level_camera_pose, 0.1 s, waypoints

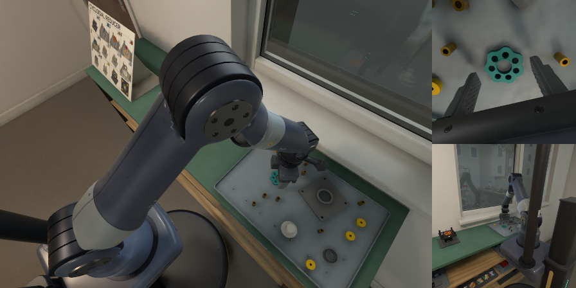R 171 654 261, 0 100 -1, -8 -1 -100, 69. Base. Camera 691, -6 86 51, 100 7 0
R543663315500600499492499400069 B500500500

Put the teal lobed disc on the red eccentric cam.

R543668315501600500492500400069 B500499500
